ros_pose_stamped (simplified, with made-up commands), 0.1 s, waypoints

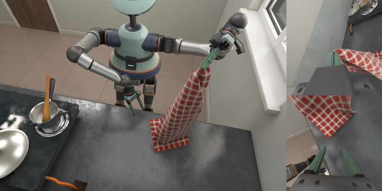R 405 102 89, 25 42 -88, 83 -55 -3, 54. L 468 358 564, 76 -49 -42, -60 -31 -74, 2. Camera 979 200 1014, -60 -8 -80, -16 99 3
right_pose: {position: {x: 0.4054, y: 0.1019, z: 0.0893}, orientation: {x: -0.854, y: -0.456, z: -0.213, w: 0.129}}
right_gripper: {position: 0.0544}
left_pose: {position: {x: 0.4676, y: 0.3584, z: 0.5638}, orientation: {x: -0.612, y: 0.580, z: -0.528, w: 0.102}}
left_gripper: {position: 0.0025}

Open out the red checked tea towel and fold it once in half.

right_pose: {position: {x: 0.4042, y: 0.1422, z: 0.0785}, orientation: {x: -0.853, y: -0.455, z: -0.218, w: 0.131}}
left_pose: {position: {x: 0.4677, y: 0.3581, z: 0.5641}, orientation: {x: -0.613, y: 0.581, z: -0.526, w: 0.099}}
left_gripper: {position: 0.0004}
